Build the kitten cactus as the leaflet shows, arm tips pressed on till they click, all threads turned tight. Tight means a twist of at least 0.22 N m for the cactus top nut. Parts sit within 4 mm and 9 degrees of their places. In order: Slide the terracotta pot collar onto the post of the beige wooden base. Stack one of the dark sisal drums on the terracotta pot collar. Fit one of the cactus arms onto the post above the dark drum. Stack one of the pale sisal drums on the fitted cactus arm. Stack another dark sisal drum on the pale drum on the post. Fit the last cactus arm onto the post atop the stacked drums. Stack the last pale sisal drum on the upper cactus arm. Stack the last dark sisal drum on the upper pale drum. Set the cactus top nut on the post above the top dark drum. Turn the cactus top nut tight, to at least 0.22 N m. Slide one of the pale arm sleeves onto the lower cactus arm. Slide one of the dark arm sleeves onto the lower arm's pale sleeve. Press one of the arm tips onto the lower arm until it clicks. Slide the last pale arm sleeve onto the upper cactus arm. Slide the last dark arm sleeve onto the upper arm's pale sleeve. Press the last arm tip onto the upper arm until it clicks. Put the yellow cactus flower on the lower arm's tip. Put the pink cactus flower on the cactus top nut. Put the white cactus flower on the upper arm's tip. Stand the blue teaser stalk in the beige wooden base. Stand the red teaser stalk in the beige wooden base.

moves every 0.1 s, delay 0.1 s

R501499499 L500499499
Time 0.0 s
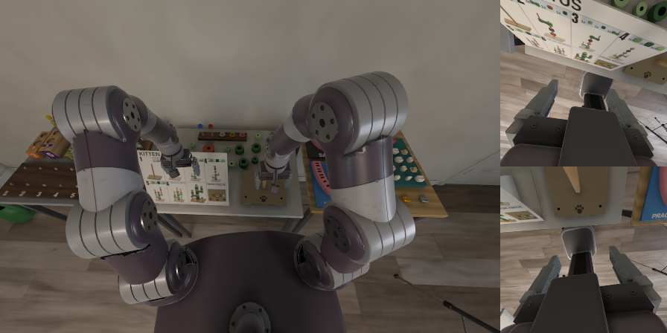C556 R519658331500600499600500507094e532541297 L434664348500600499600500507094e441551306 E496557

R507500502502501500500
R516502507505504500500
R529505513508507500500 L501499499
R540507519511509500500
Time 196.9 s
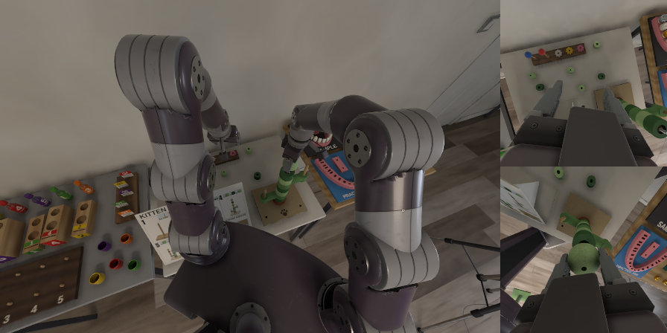C556 R536647348500600500554500584054e546550291 L477645373503591542600500493078e471535308 E525557

R501514499
R501512499
R501507499
R500502498
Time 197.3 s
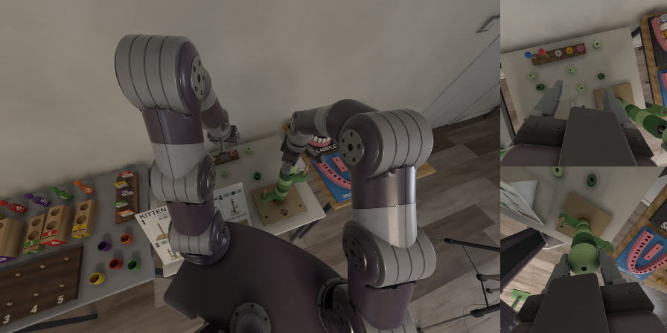C556 R536653348500600500554501584054e546552294 L477645373503591542600500493078e471535308 E525557

hold
hold
R501499499
R501501499
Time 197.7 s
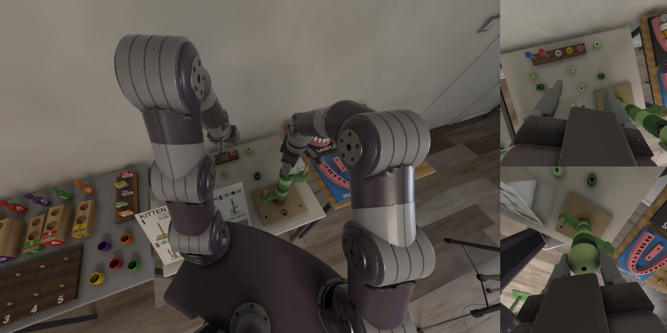C556 R536654347500600500554500584054e546553294 L477645373503591542600500493078e471535308 E525557

R501502499
R501503499
R501504499
R501505499
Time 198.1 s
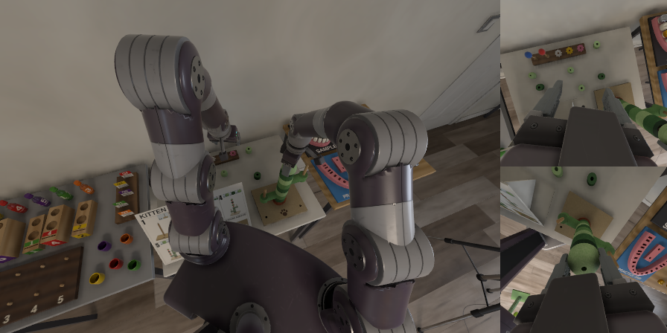C556 R536655348500600500554501584054e546553294 L477645373503591542600500493078e471535308 E525557

R501505499
R501505499
R501504499
R501502499
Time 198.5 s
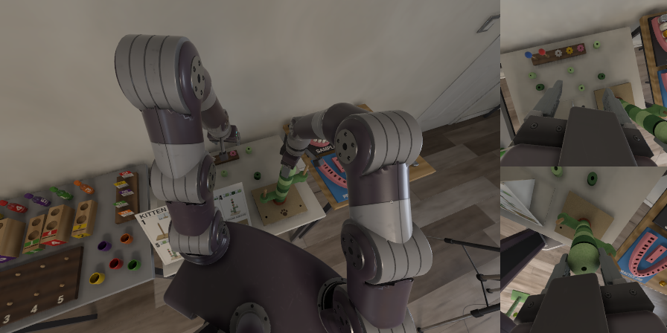C556 R536657348499600499554501584054e546554296 L477645373503591542600500493078e472535308 E525557

hold
hold
R501501499500521500500
R501501499500542500500
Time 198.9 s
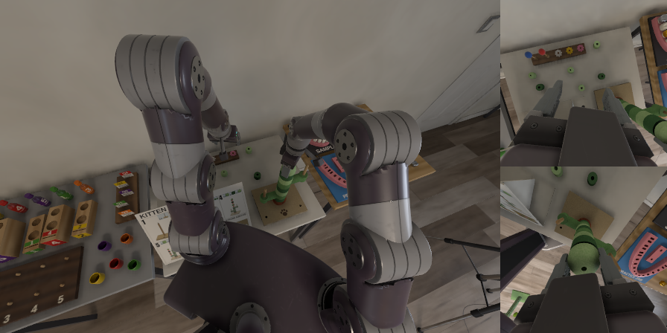C556 R536658348499600499557501582054e546555296 L477645374503591542600500493078e472536309 E525557

R501501499500550500500
R501501499500550500500
R501501499500550500500
R501501499500550501500
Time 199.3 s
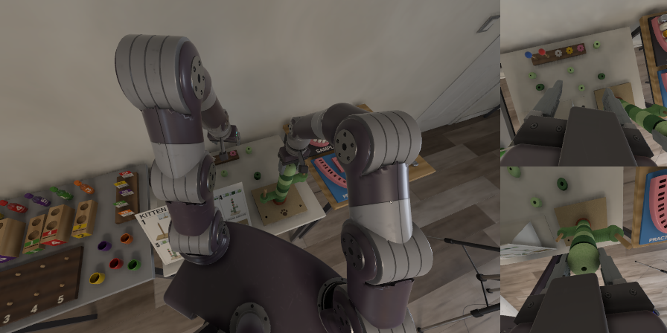C556 R536658348500600500597500522054e546555296 L477645374503591542600500493078e472536309 E525557

R501501499500550501500
R501501499500551501500
R501501499501551501500
R501501499501550501500
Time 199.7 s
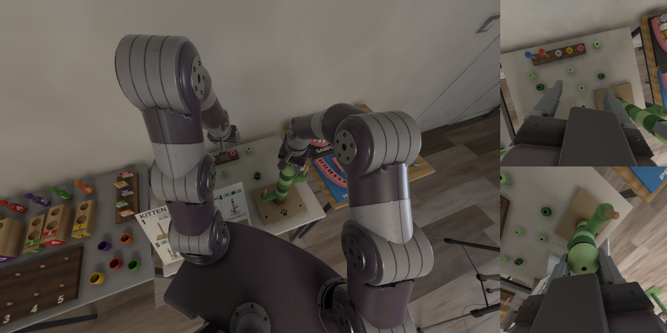C556 R536658348500600500586500449054e546555296 L477645374503591542600500493078e472536309 E525557

R501501499501550501500
R501501499501551501500
R501501499501550501500
R501501499501551501500
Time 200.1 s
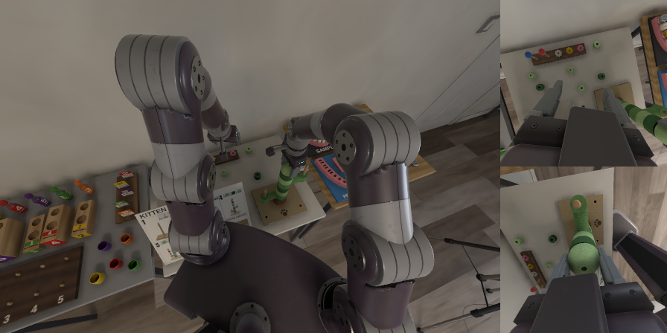C556 R536658348501600500529499404054e545555296 L477645374503591542600500493078e472536309 E525557

R501501499501551501500
R501501499501551501500
R501501499501550501500
R501501499501550501500
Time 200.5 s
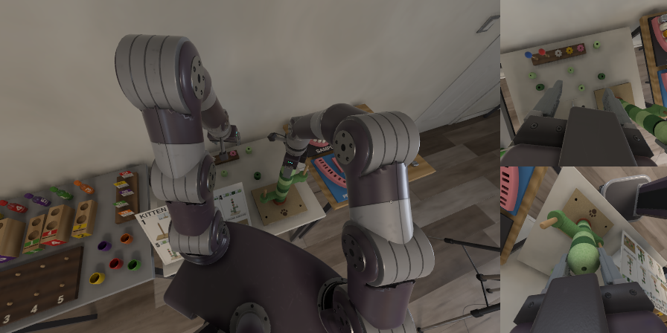C556 R536658348501600499455500411054e545555296 L477645374503591542600500493078e472536309 E525557

R501501499502551501500
R501501499502548501500
R501501499502529500500
R501501499502511500500
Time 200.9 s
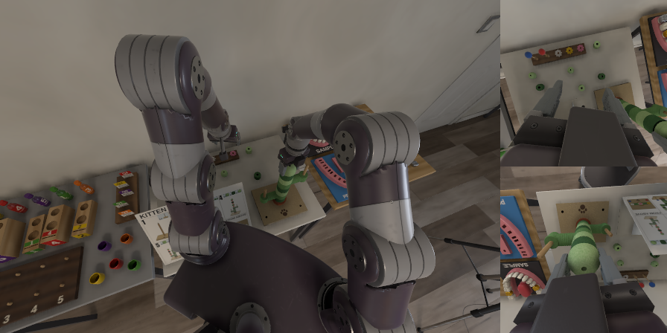C556 R537658348501600499408500460054e546555296 L477645374503591542600500493078e472535309 E525557

hold
hold
R501500499502500500515
R501499499502497500500
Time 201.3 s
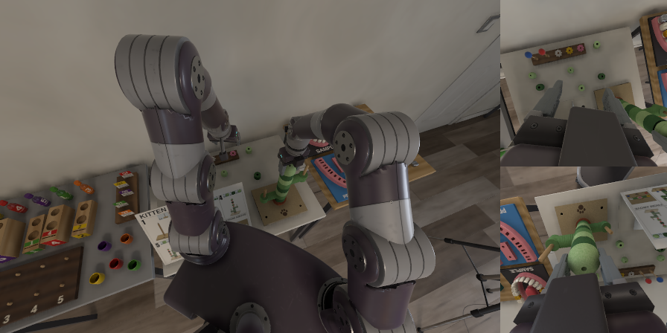C556 R536658348501600499407500464054e546555296 L477645374503591542600500493078e472535308 E525557

R501499499502479500500
R500499499501459500500
R500499499500449500500
R500499499500447500500
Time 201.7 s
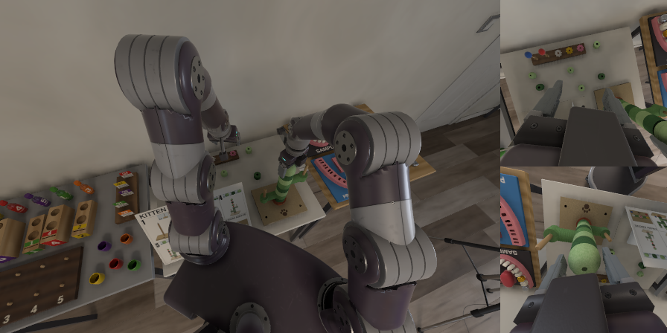C556 R536658348500600500429500430069e545555295 L477645373503591542600500493078e471535308 E525557

R501499499501449500500
R501499499501449500500
R501499498500449499500
R500499499500447499500
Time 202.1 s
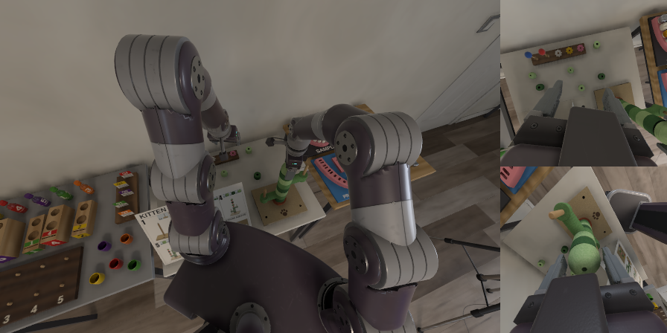C556 R536658348500600500499500400069e546555295 L477645373503591542600500493078e471535308 E525557

R500499499500448500500
R500499499500449500500
R501499498500448500500
R501499498500448500500
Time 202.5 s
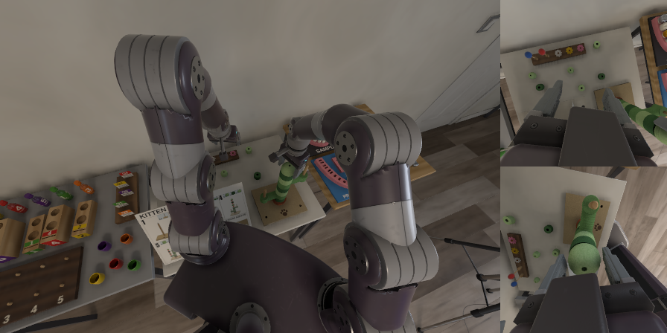C556 R536658348500600500570500429069e546555295 L477645373503591542600500493078e471535308 E525557

R500499498500448500500
R500500499501448499500
R501500499501448499500
R501499498500449499500
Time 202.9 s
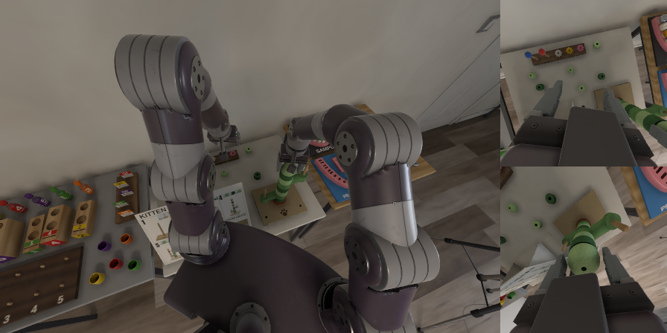C556 R536658348500600500600500499069e546555295 L477645373503591542600500493078e471535308 E525557

R500499499500448500500
R500499499500448500500
R501499498500448499500
R501499498500448499500
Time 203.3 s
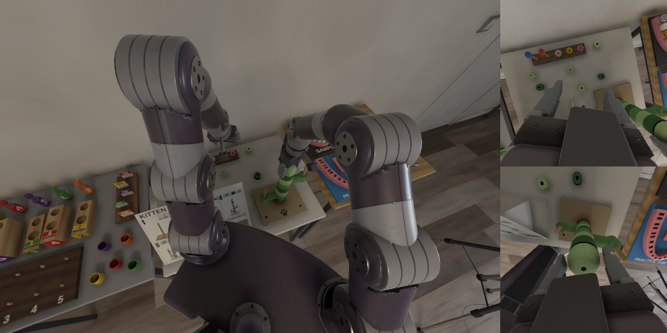C556 R536658348499600500572501569069e546555295 L477645373503591542600500493078e471535308 E525557

R500499499500448500500
R500499499500448500500
R501500499501448500500
R501500498501448500500
